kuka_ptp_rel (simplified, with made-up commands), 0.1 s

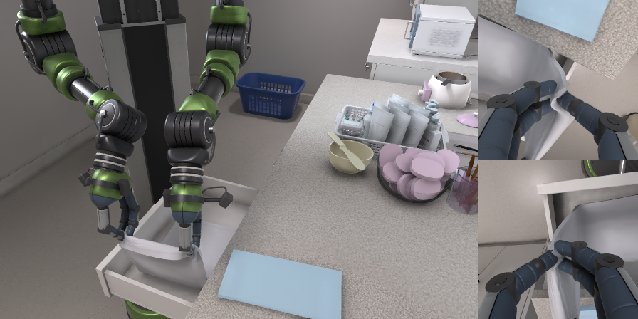R joints -21 -16 101 -42 -65 -99, 409 -169 839, 13 2 -99, -69 72 -8, 0, tips 0 -8 145, 12 4 146, -12 5 147. L joints -33 7 78 -9 -41 -166, 510 -50 846, 6 -5 -100, 91 -40 8, 0, tips 0 6 144, 12 -10 146, -12 -7 147. Torso joints 756. Camera 990 -140 1375, -77 32 -55, 38 92 0

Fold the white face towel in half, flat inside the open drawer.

R: PTP_REL {A1 -1.52, A2 -0.32, A3 -0.52, A4 -0.41, A5 -0.03, A6 1.56}
L: PTP_REL {A1 -0.05, A2 -1.31, A3 0.61, A4 -1.33, A5 0.91, A6 1.26}
